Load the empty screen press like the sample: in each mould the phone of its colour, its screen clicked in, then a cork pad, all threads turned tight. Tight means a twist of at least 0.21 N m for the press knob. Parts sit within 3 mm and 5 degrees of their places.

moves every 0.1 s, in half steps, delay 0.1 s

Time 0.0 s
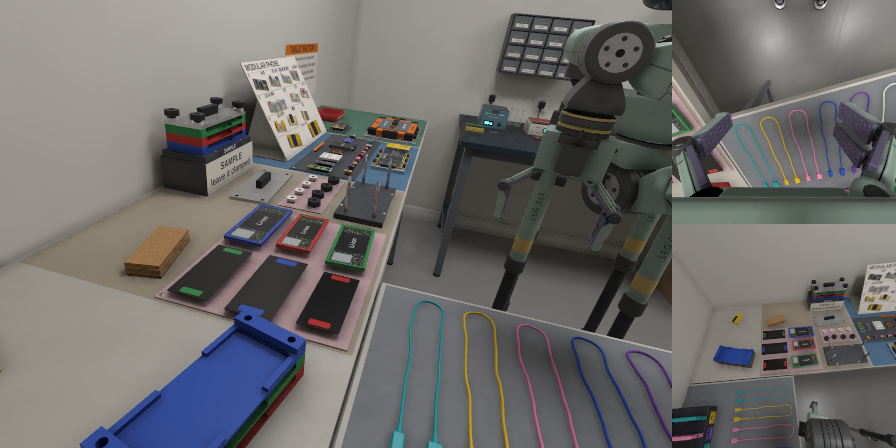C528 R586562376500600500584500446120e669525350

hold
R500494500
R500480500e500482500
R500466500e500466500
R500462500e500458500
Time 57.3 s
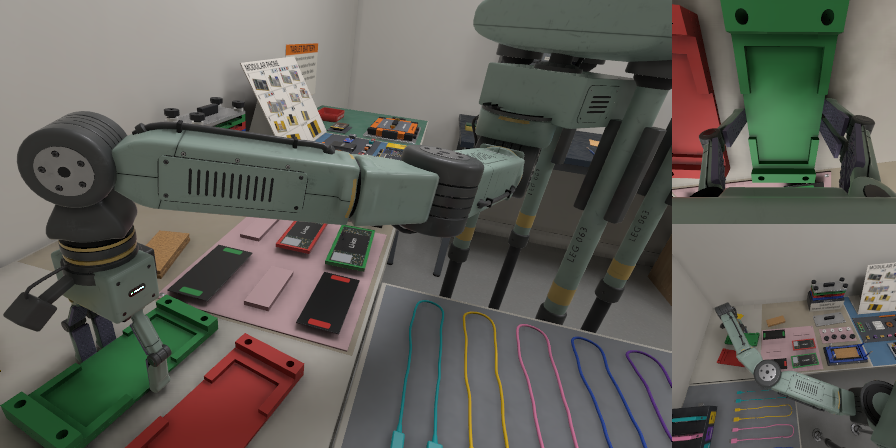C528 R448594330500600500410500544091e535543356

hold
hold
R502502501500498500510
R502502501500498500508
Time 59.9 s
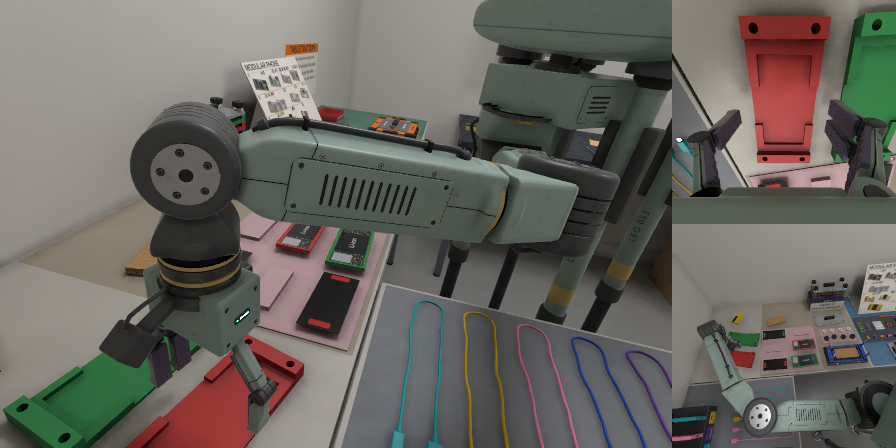C528 R478587316500600500412500548104e563539342

R502532501
R500528500
R500522500
R500512500
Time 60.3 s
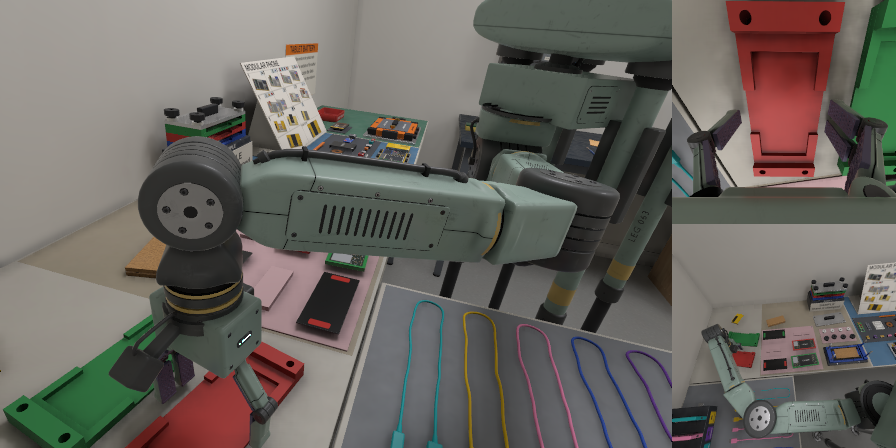C528 R478593316500600500412500548104e564542341

hold
hold
R500500500500500500483
hold
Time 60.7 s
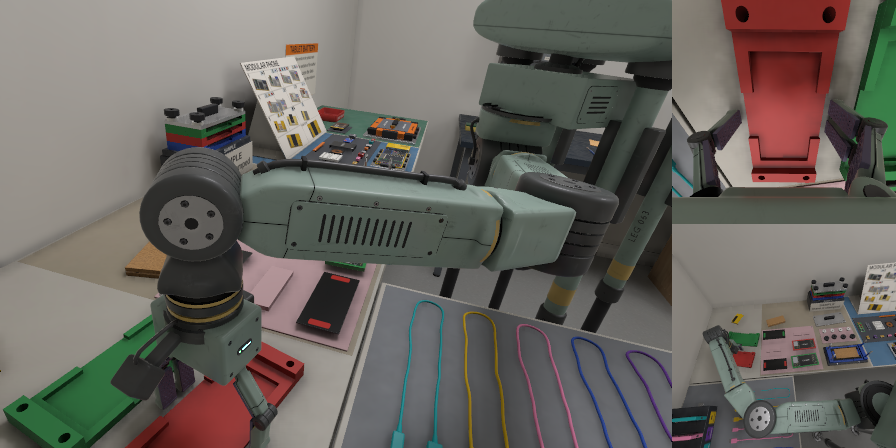C528 R478595316500600500412500548103e564543341

hold
hold
hold
hold
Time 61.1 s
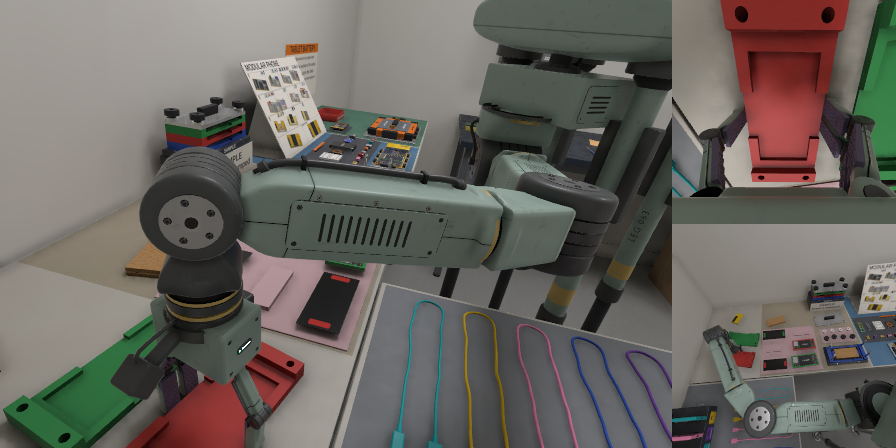C528 R478594316500600500412500548092e564543341

R500500500500500500493
R500500500500500500504
hold
hold
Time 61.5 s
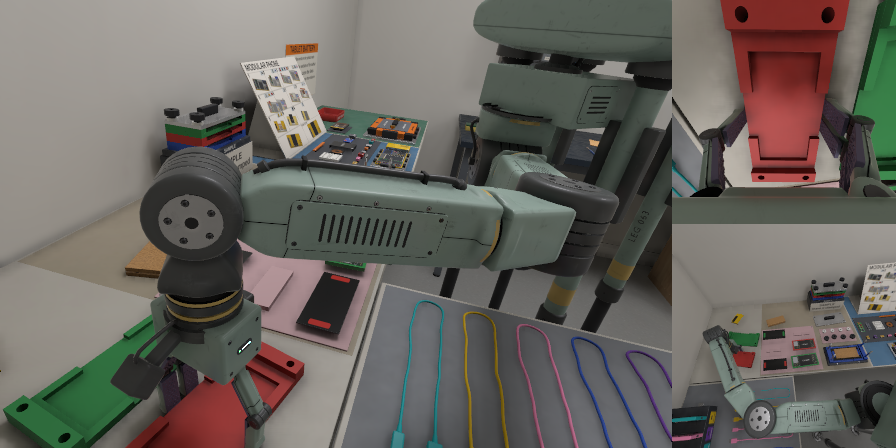C528 R478594316500600500412500548091e564543341

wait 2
R500476500e497480503
R500450500
R502416504
R505400512
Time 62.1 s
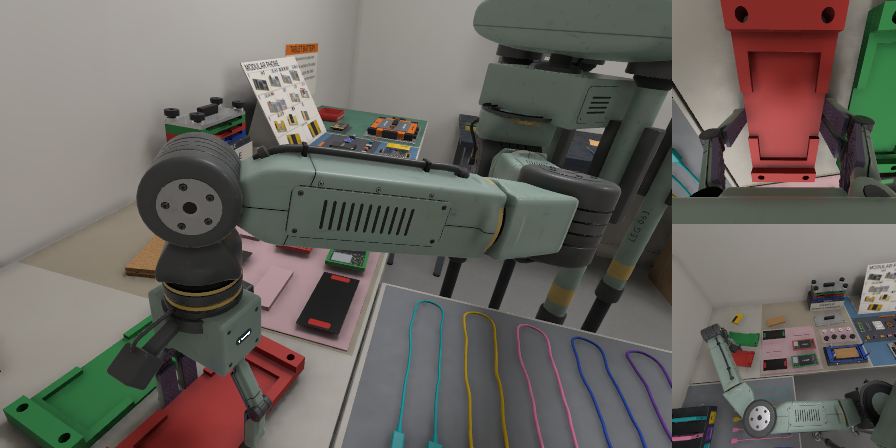C528 R478588316500600500412500548091e563538342

R515416544500498500500e515454504
R525448579500496500500e541466498
R534476599500496500500e551480493
R536488606501496498500e549488495
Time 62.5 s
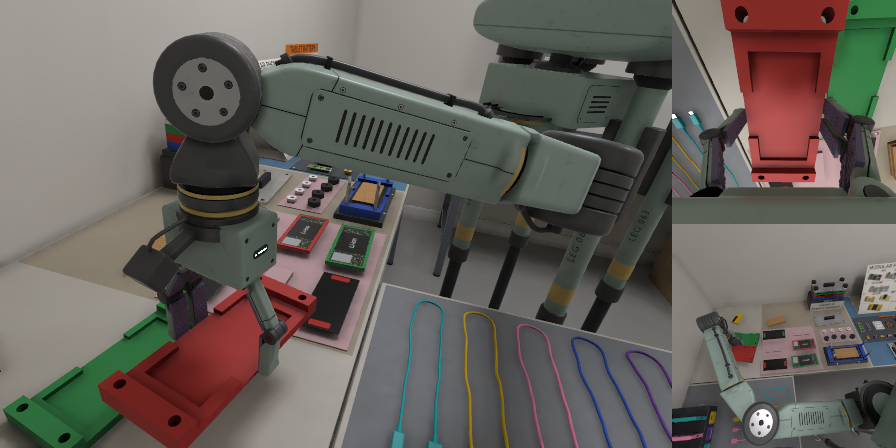C528 R482573327499600499411500546091e571530342

R537492610503496500500e542488497
R537494610503496500500e538488498
R537494608503494500500e528488501
R537494610503494497500e521484503
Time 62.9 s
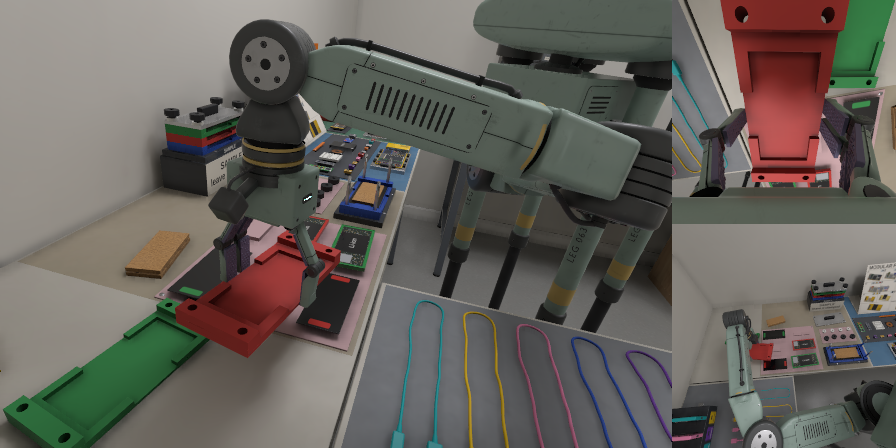C528 R490571350499600499410500544091e579528342

R538492613e516484503
R536492612503496500500e510486503
R534494608503494500500e506484505
R537494610501494498500e499478507
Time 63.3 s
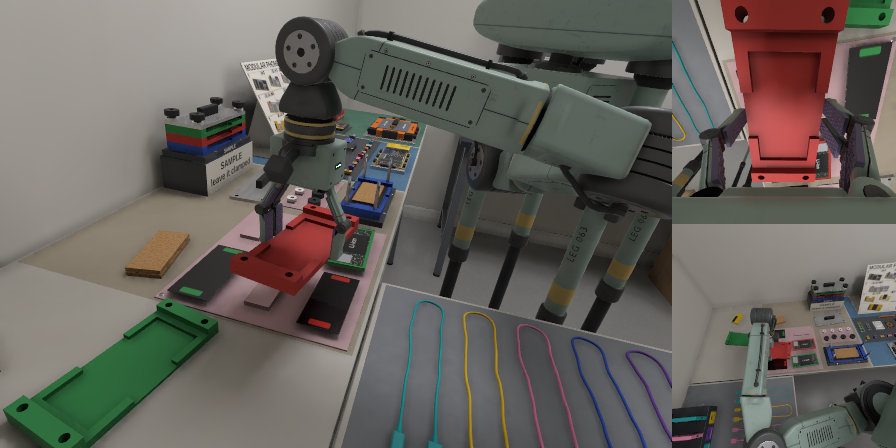C528 R498570373500600499408500540091e582524343

R536492612501496498500e492474509
R536492609503496500500e487474512
R536494609503496500500e480478512
R536494612503496500500e458498506
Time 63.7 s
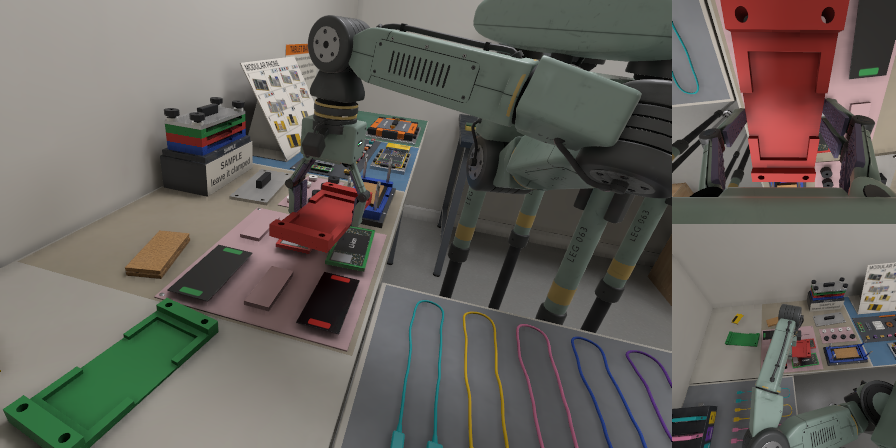C528 R506568396500600499407500537091e579518345

R536494609501496498500e448496508
R537494610501494498500e436498511
R536494609e425500515
R536496612503496500500e408510522
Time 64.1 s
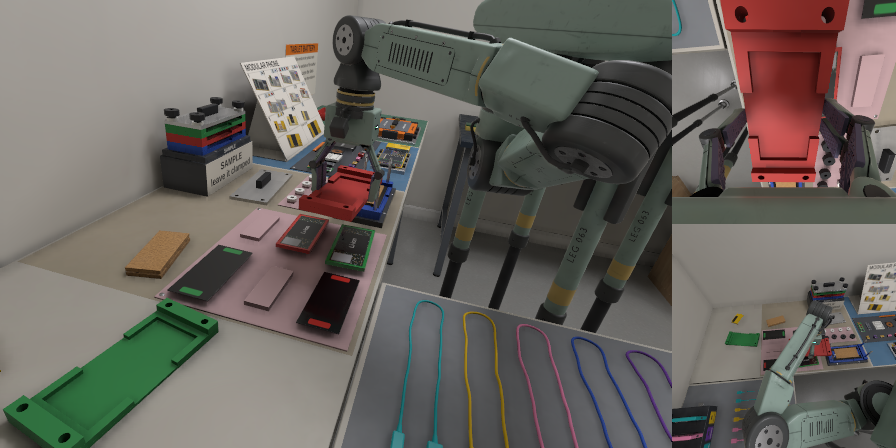C528 R514567418500600499406500533091e566517348

R535496611503496500500e408496534
R536496609501494498500e404490545
R536496609e394494557
R536496609503496500500e382512568
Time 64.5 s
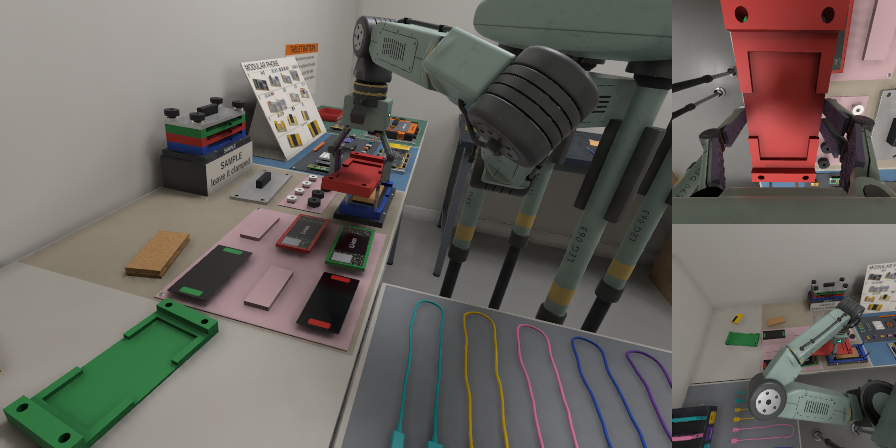C528 R522566441500600499405500530091e545516358

R533496604503496500500e388512576
R530500591503496500500e402514582
R519510561e436514556
R510518532e468512528
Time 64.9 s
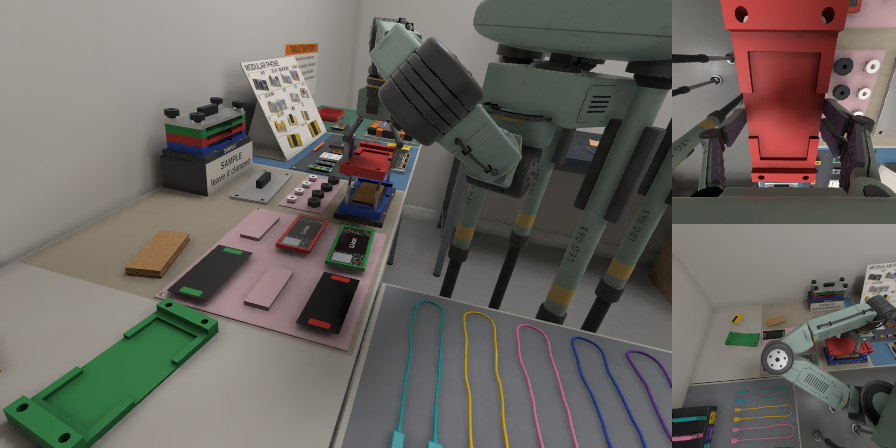C528 R529566462500600499404500528091e526518373

R502514510
R502504501500500500500
R500500500
hold
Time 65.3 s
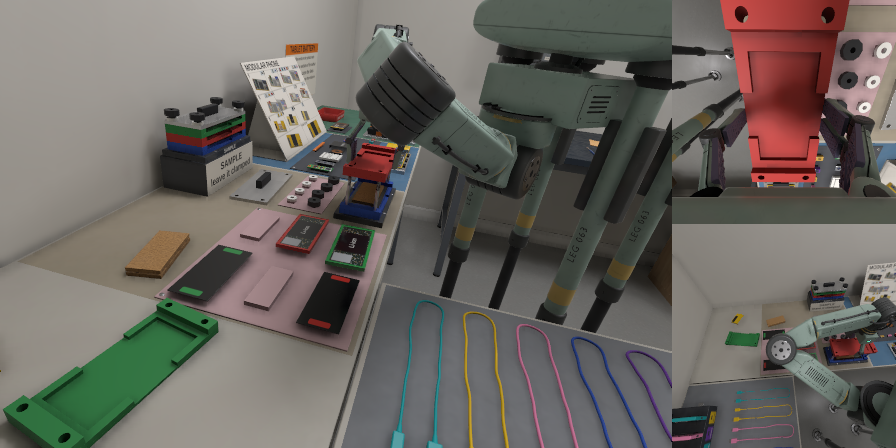C528 R530569464500600500404500527091e524519374

hold
R500506500
R500514500
R500520500
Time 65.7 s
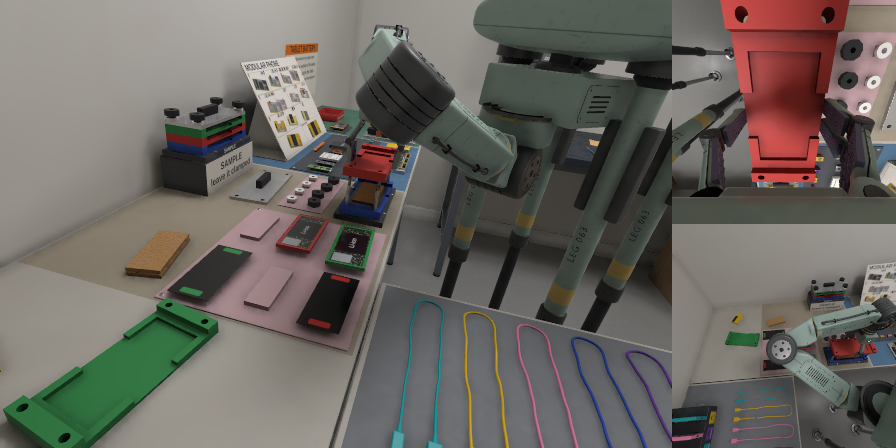C528 R530570464500600500404500527091e524519374

R500524500
R500524500
R500522500
R500512500
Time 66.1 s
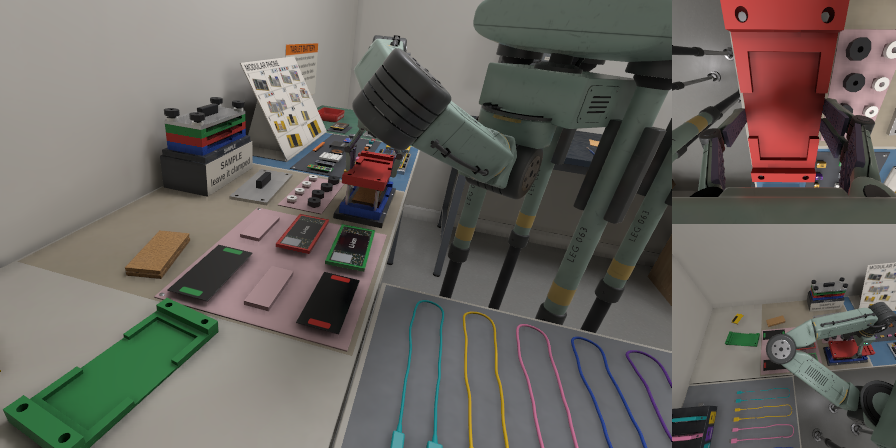C528 R529575464500600500404500527091e523521374

hold
hold
R500514500
R500532500
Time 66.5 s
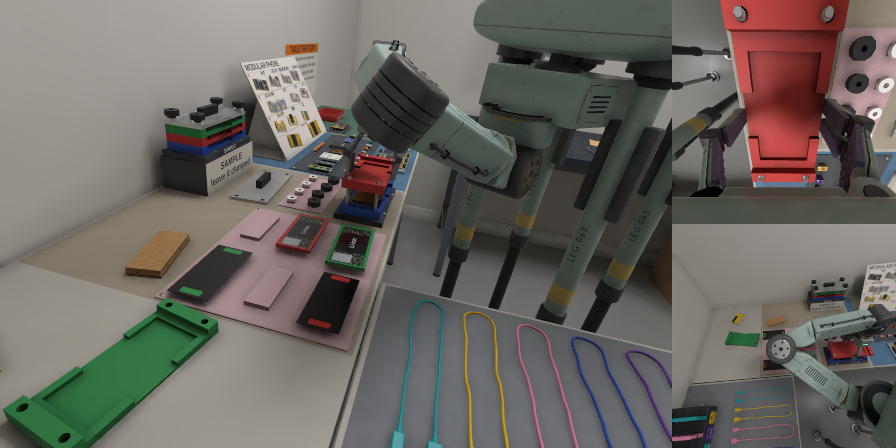C528 R529576464500600500404500527091e523522374

R500540500e497510497
R500538500
R500528500
R500518500
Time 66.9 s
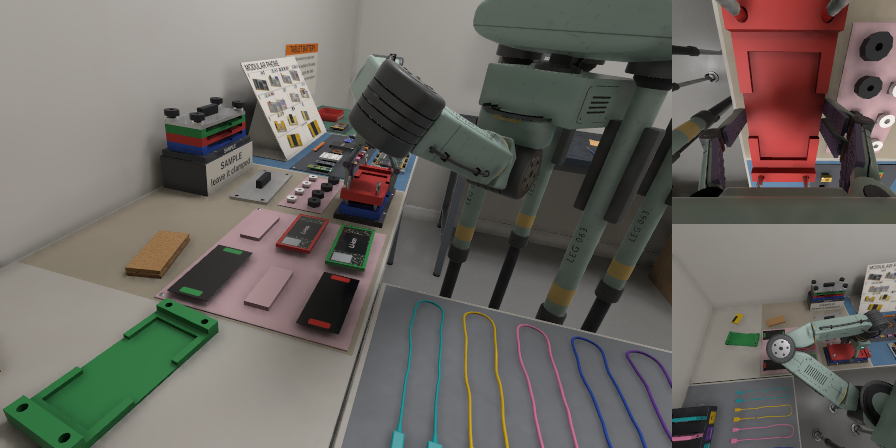C528 R530584464500600500404500527091e522524374

R500508500
hold
hold
R500500500500500500510
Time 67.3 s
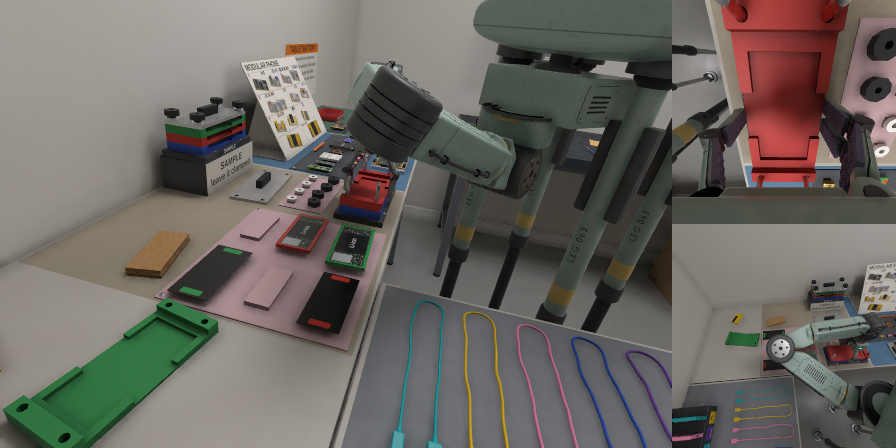C528 R529586464500600500404500527091e522525374

hold
hold
hold
hold
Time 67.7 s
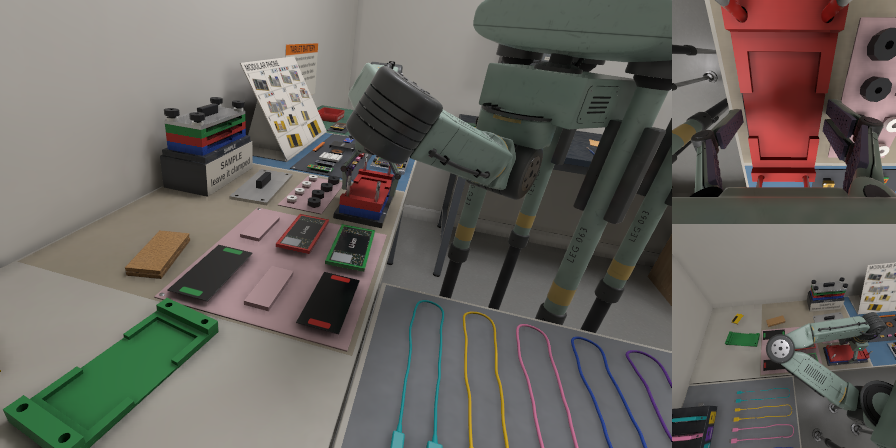C528 R529586464500600500404500527102e522525374

hold
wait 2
R500480500
R498458496500500500478
R487436481
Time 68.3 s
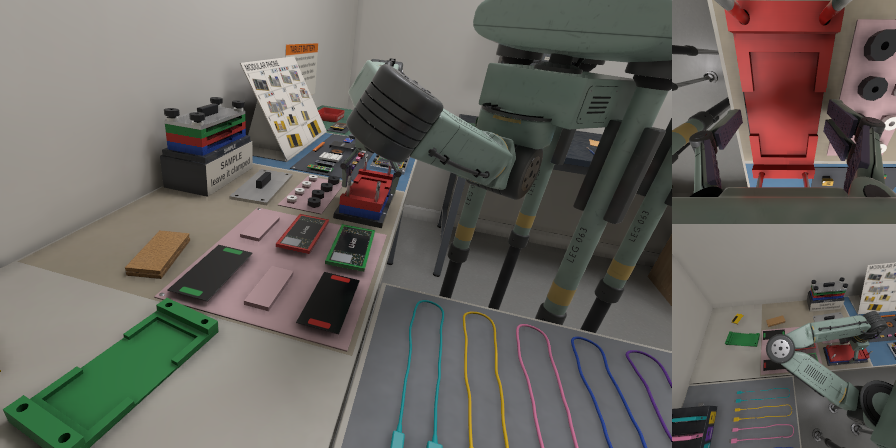C528 R529582464500600500404500527101e522524373

R473426464500498500500e534488469
R459428444e543500455
R450442432e544510454
R445460422e544524451
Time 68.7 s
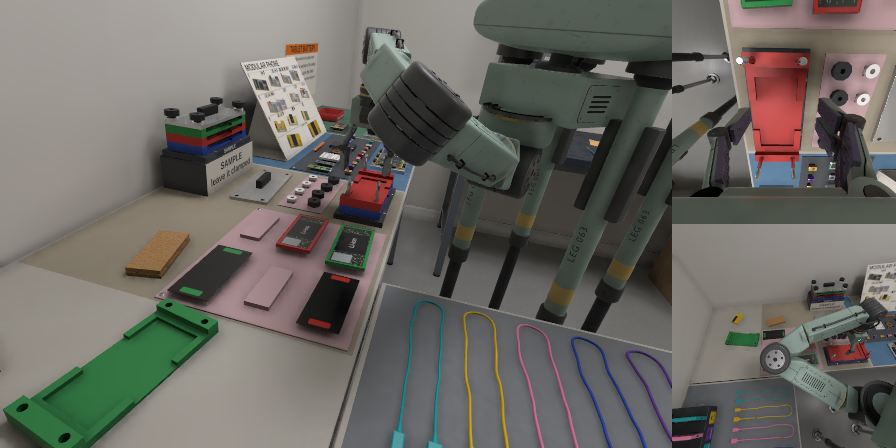C528 R521567453500600501404500527080e531524365

R442478420e554510452
R439500414e563504454
R441520418497498500500e553512459
R442538420e554508464
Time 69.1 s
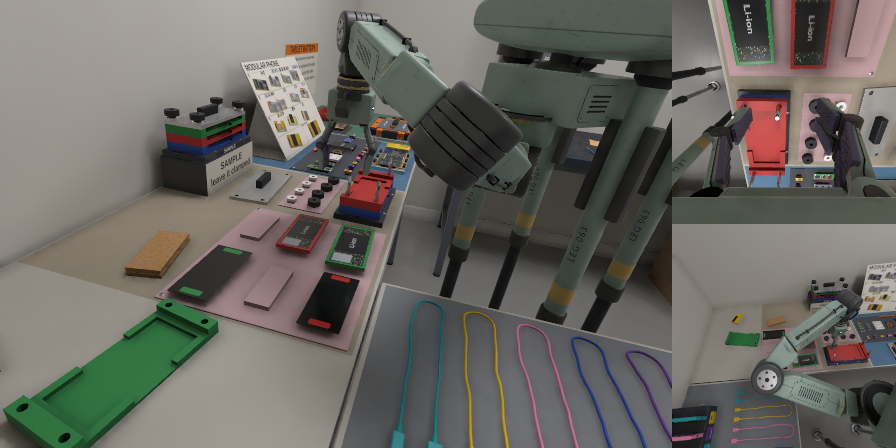C528 R509566436501600500403500526080e542527355

R446548425e547512469
R449554428e537526471
R450558432
R460554445
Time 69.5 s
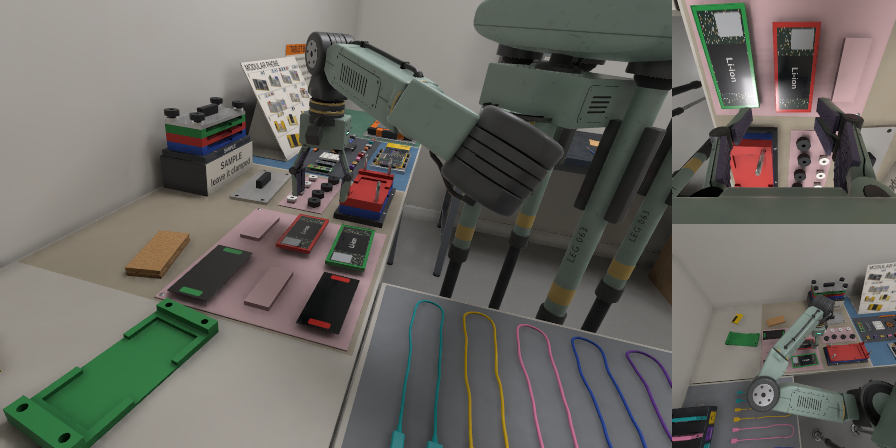C528 R498577421501600500403501526080e549533349

R473544464500498503500
R486528483
R495518493
R498510499
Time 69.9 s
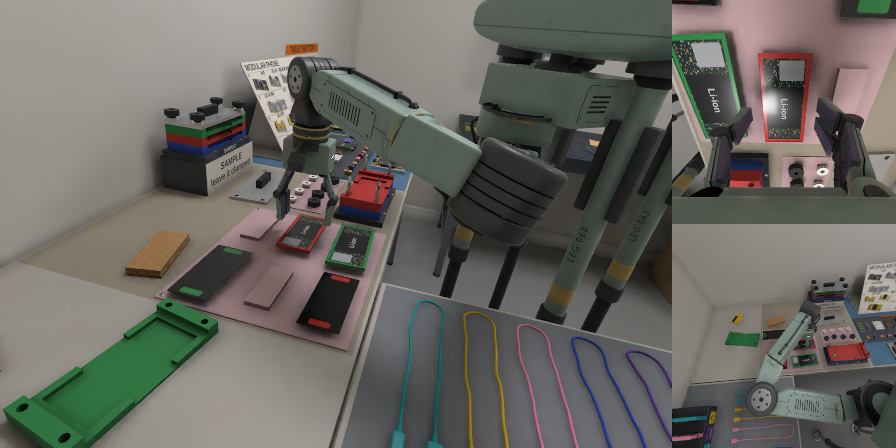C528 R494584416500600500403500525080e551538347

R500506500
hold
hold
hold
R500512500
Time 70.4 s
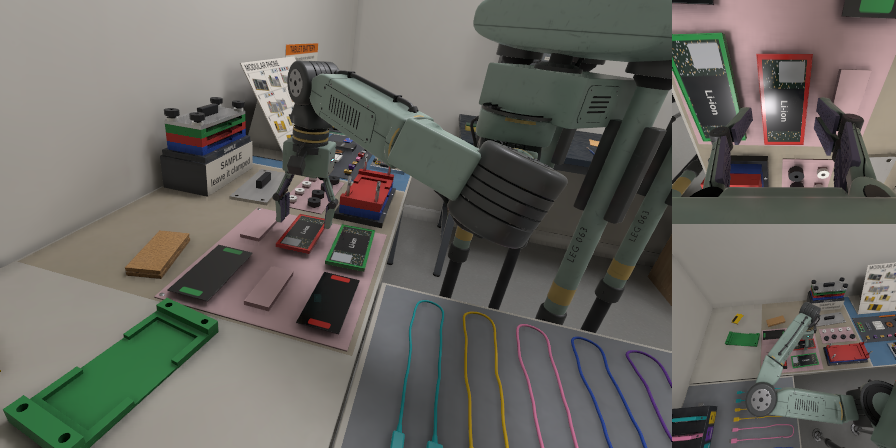C528 R494585416500600500403500525080e551538347

R500524500
R498528499e500506500
R498522499
R500512500
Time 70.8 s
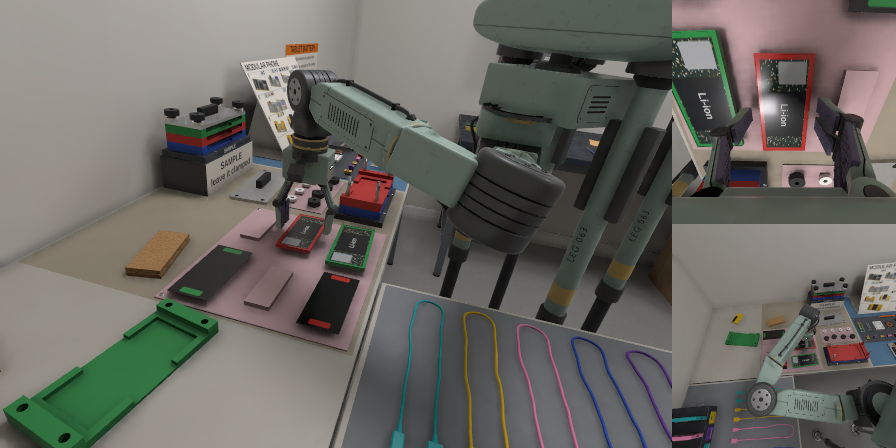C528 R494589416500600500403500525080e551540346

hold
hold
R500500500500500500481
hold
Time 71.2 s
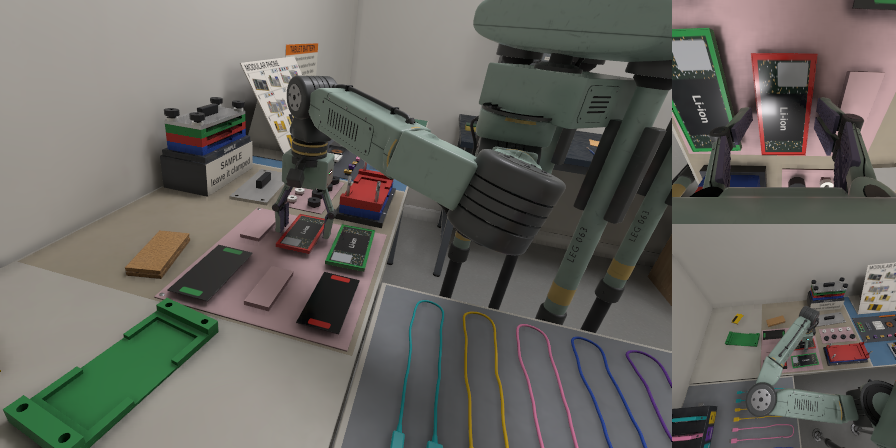C528 R494590416500600500403500525079e551540346

hold
hold
hold
hold
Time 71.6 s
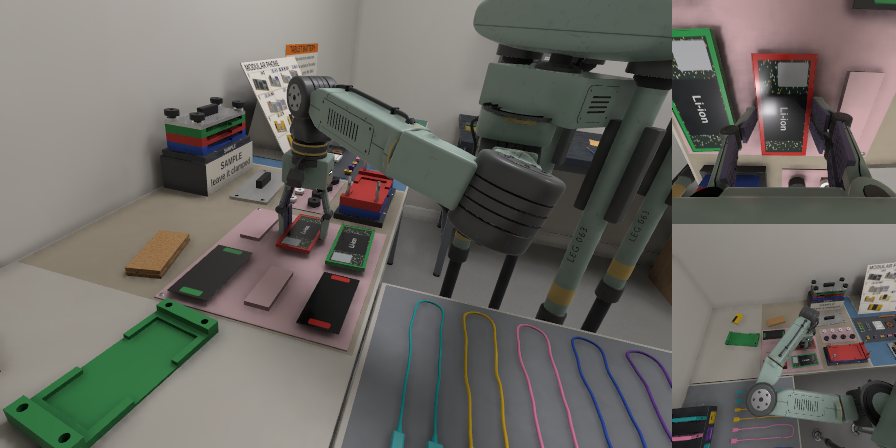C528 R494590416500600500403500525066e551540346

R500500500500500500494
hold
hold
hold
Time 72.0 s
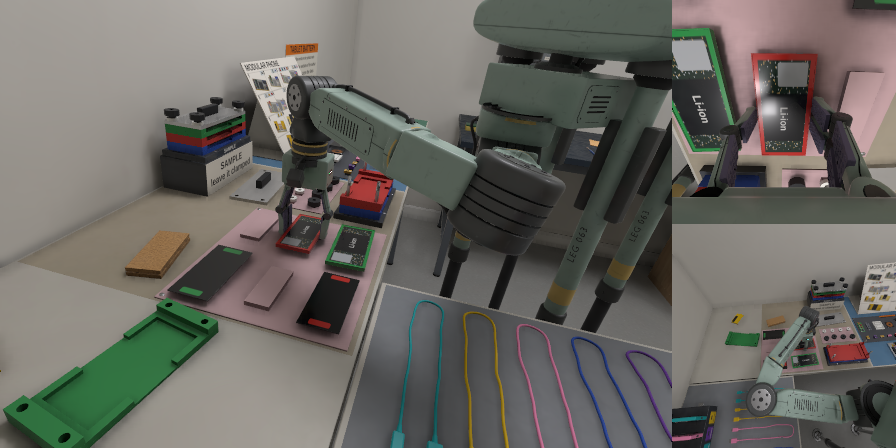C528 R494590416500600500403500525065e551540346

hold
R500478500
R500454500
R500424500
R503406505e497450513
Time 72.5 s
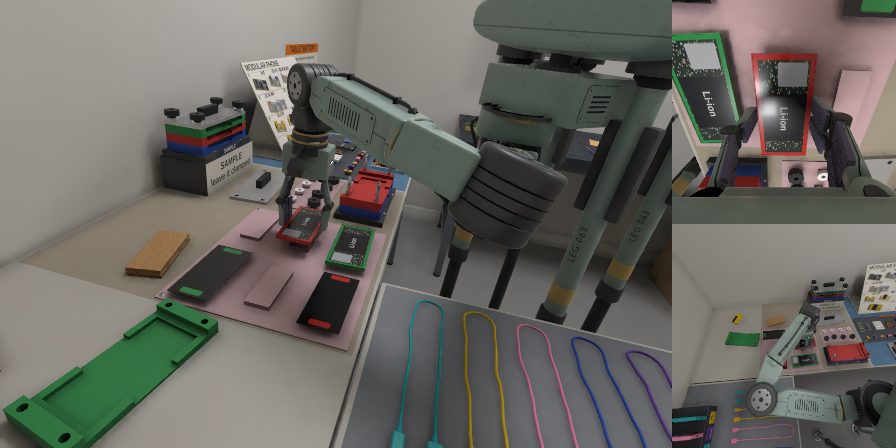C528 R494581416500600500403499525065e551536347

R516404524e493444518
R532420546e489446522
R546442566e484452525
R556466576501502498500e480460527
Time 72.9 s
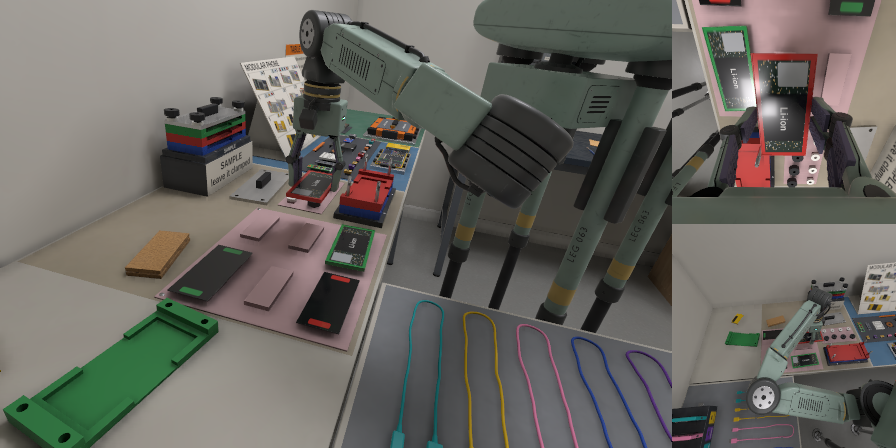C528 R500564424499600500403499525065e549525351

R562482584e474466528
R562492587501502498500e470464532
R564498588e466462540
R562502587e451480542
